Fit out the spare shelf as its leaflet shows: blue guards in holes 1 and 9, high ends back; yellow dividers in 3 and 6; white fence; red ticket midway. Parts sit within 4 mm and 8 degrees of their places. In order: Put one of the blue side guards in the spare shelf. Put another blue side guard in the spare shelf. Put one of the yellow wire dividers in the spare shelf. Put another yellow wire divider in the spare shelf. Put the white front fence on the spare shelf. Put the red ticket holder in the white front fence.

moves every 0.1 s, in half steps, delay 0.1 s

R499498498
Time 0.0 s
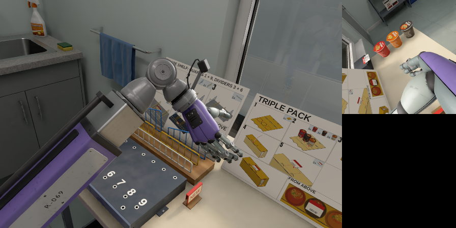C532 R546583374581549533514538409093t515490622i521603619m504605623r487605619l472601598e483566372

R499496498
R499490498e502492499
R502480499e502480499
R502468499e502468499
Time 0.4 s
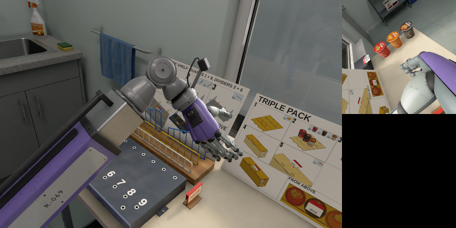C532 R546581374581549533514538409093t515490622i521603619m504605623r487605619l472601598e483564372

R501458497e500458500
R499448498e500450500
R499440498e500442500
R499442498e500444500
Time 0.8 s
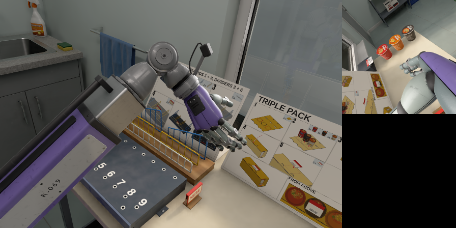C532 R546570374581549533514538409093t515490622i521603619m504605623r487605619l472601598e483554372

R499448498e500448500
R501450497e500452500
R501456497e500456500
R501454497e500456500
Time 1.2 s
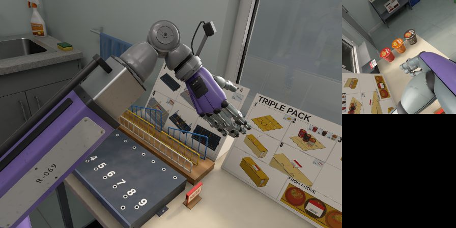C532 R546560374581549533514538409093t515490622i521603619m504605623r487605619l472601598e483544372

R499456498e500458500
R499458498e500460500
R500460500e500460500
R500456500e501458502
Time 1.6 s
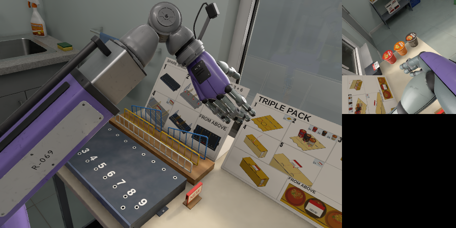C532 R546553374581549533514538409093t515490622i521603619m504605623r487605619l472601598e483535372

R499456498e500456500
R501452497e502454499
R501454497e500454500
R501452497e500452500
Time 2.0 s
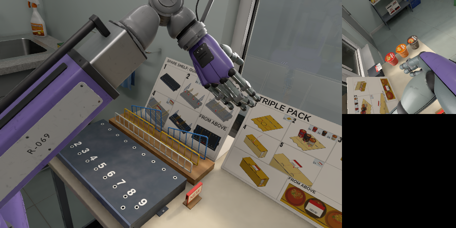C532 R546544374581549533514538409093t515490622i521603619m504605623r487605619l472601598e483526372

R499450498e500450500
R499448498e500450500
R499454498e500456500
R501462497e500462500
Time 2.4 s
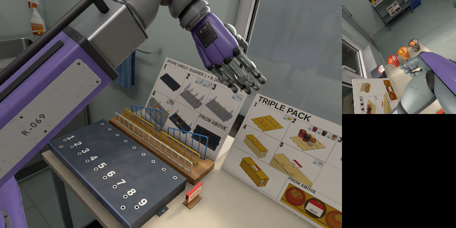C532 R546533374581549533514538409093t515490622i521603619m504605623r487605619l472601598e483517372

R501464497e500464500
R501464497e500464500
R499472498e498472501
R499482498
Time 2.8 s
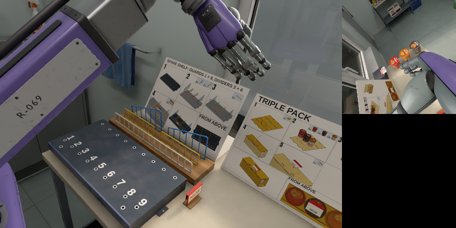C532 R546527374581549533514538409093t515490622i521603619m504605623r487605619l472601598e483510372

hold
hold
hold
hold
B498499500
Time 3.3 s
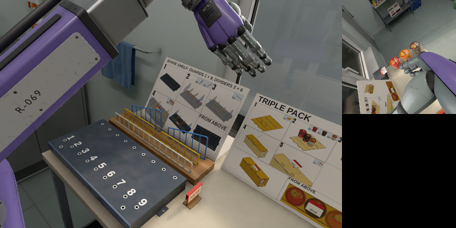C532 R546527374581549533514538409093t515490622i521603619m504605623r487605619l472601598e483509372

B489497500
B475494500
B460491500
B450489500
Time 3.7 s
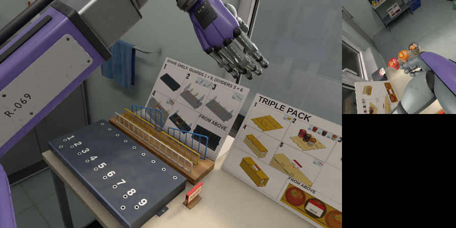C532 R537527365581549533514538409093t515490622i521603619m504605623r487605619l472601598e476509364

B443487500
R502500499 B440486500
B444487500
B450489500
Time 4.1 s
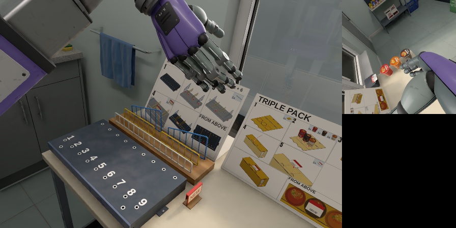C532 R522527349581549533514538409093t515490622i521603619m504605623r487605619l472601598e460509347

B461491500
B474494500
hold
hold
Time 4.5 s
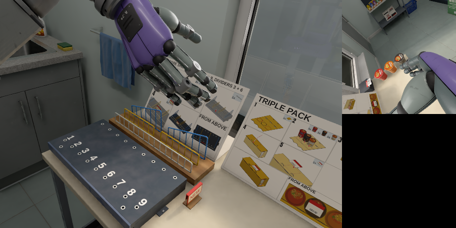C532 R514527340581549533514539409093t515490622i521603619m504605623r487605619l472602598e452509338

hold
hold
hold
hold
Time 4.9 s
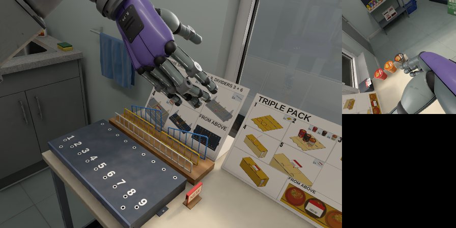C532 R515527340581549533514538409093t515490622i521603619m504605623r487605619l472602598e452509338

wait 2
Rr500498501
Ri501500500m501500500r500479503l500492504
Ri502500500m502500500r500454495l502470507
Ri502500500r503436471l507443493
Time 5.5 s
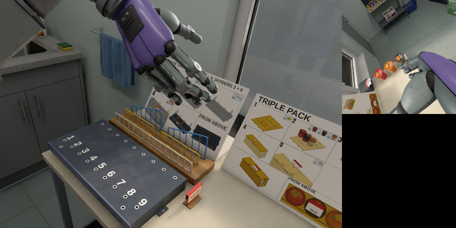C532 R515527340581549533514538409093t515490622i522603619m505605623r487582623l472591603e452509338

Rr504451461l509443472
Rr503476469l509465470
Rr501493485l505487477
Rr500498496
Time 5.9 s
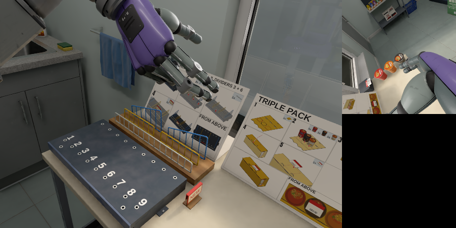C532 R515527340581549533514538409093t515490622i523603619m506605623r491533584l482533574e452509338

Rt500502500i500498501m500498500r500498494l501499495
R502500503498498501500t500506500i500495502m500494500
R504502511494494501500t500509500i500493502m500491500
R508506526490488503500t500510500i500491502m500490500
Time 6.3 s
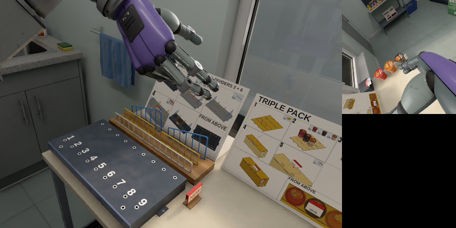C532 R515527342580550533515537408088t515496622i523599621m506600623r491532580l482533571e452509339

R508510539485484506500t500510500i500490502m500490500
R512512553481478506500t500511500m500489500
R513516564476474507500t500511500i500492501m501489500
R514518568474470508500t500509500i500491501m501489500
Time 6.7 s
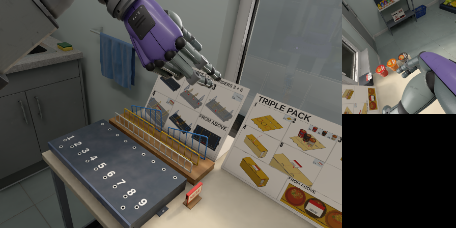C532 R517531354571560537529524407060t515510622i523587623m506584623r491532579l482533570e455510346

R511518567473470509500t500506500i500490500m500489500
R509520568472470507500t500505500i500489500m500489500
R507522569473472506500t500505500i500491500m500489500
R506522570473472506500t500506500i500490500m500489500
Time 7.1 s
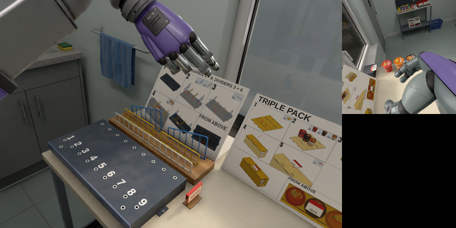C532 R519536368560570538546508412039t515517622i523574623m507570623r491532579l482533570e457513356

R505524569474470508500t500507500i500490500m500494500
R502524568474470508500t500507500i500494500m500495500
R502528568473470506500t500508500i500494500m500497500
R498528570472470504500
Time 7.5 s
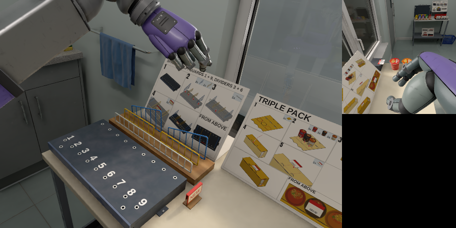C532 R519542383549580534563494423023t515526622i523565623m506564623r491532579l482533570e459516367

R498528570472470504500t500505500
R496528569473472506500
R495530567473472506500t500504499i500498500m500498499r501499497l501499499
R491532569474470503500t499502500i501500500m500500499r500499499l500499500
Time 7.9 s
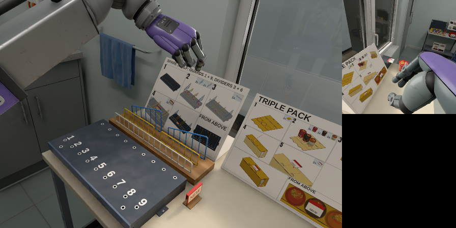C532 R518548397540588526578483439017t516530622i523562623m506562623r491532578l482532570e459520379

R490532568474470503500t499502500m500501500l500500501
R489534566472472504500i500501500m500501500
R488532567472472504500t500501500r500500499
R485534566474470503500
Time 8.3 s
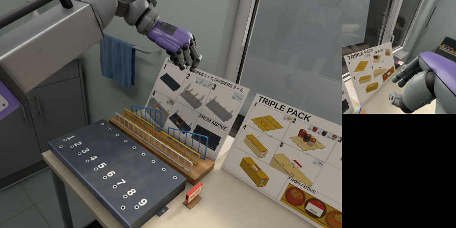C532 R515556411534593516588475460016t515532622i524563623m506563622r491531579l482532570e459525390

R485534566474470503500
R484538564473472501500
R482538565471472502500
R480538562473472501500
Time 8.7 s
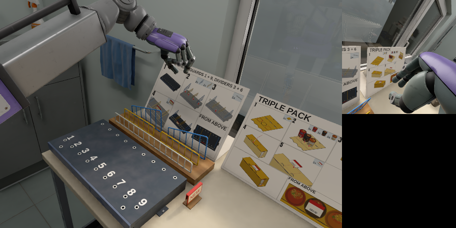C532 R512564425530595503594471484016t515532622i524563623m506563622r491531579l482532570e457531402

R478538563473470501500
R477538564473470501500
R476540562473470501500
R475540561473472501500
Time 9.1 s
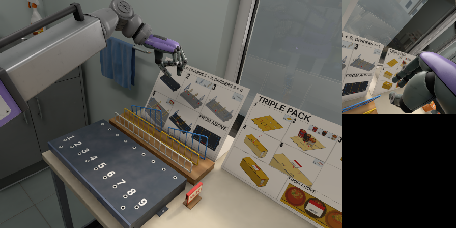C532 R508571436530595492595471506016t515532622i524563623m506563622r491531579l482532570e454537413

R472542560472472500500
R471540562474470499500
R470542561474470499500
R469542559474470499500
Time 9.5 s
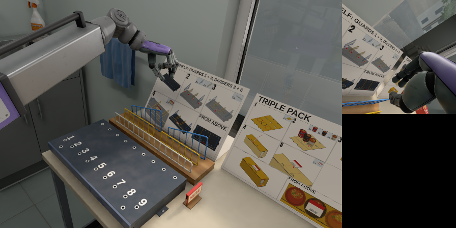C532 R502580448533592480591474531016t515532622i524563623m506563622r491531579l482532570e450544424

R466542558474472499500
R465542557473472497500
R465542557473470497500
R464546555473470497500
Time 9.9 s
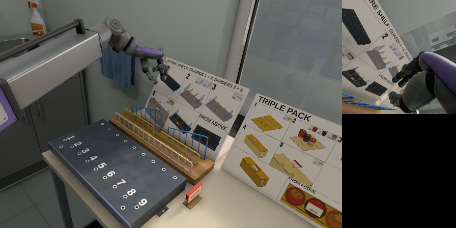C532 R495590462541586469581482556016t515532622i524563623m506563622r491531579l482532570e444552434

R462550554472472500500
R461562550472474500500
R465572543474476499500
R474578527479482500500
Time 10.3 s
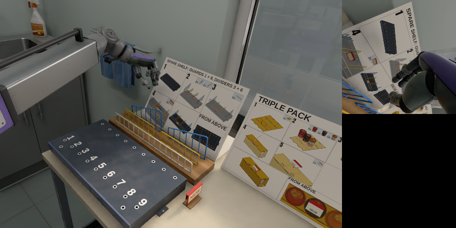C532 R488601471547579461571492570016t515532622i524563623m506563622r491531579l482532570e438563444

R484572509485490502500
R493554495490496503500
R496538493495498503500
R498522492
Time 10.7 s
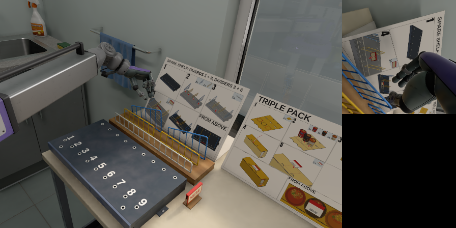C532 R486614471548576457567499574016t515532622i524563623m506563622r491531579l482532570e437573447

R499514494498500501500
hold
R499500498
hold
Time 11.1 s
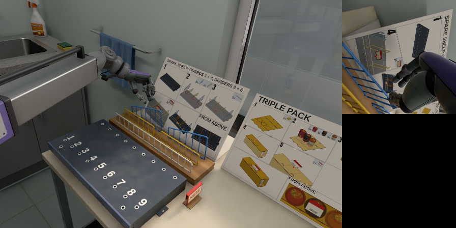C532 R486616471548576456567500574016t515532622i524563623m506563622r491531579l482532570e437575447

hold
hold
hold
R500496496
R499494494
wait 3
R500504496
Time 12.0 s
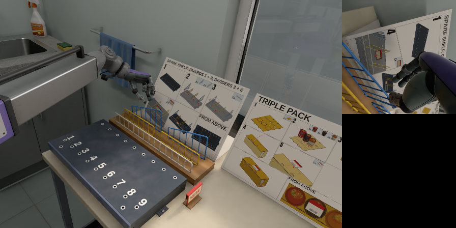C532 R486615471548576456567500574016t515532622i524563623m506563622r491531579l482532570e437574446

R501512495
R503524494
R503534494
R501536493
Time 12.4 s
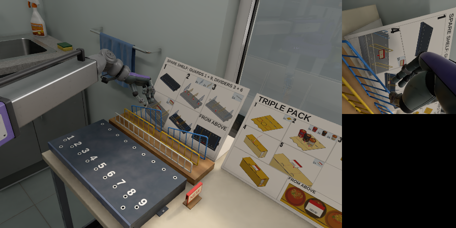C532 R487621470548576456567500574016t515532622i524563623m506563622r491531579l482532570e437579446

R501532493t500502500
R500524496t500506500i500496500m500496501
R501514497
R499504498m500496500
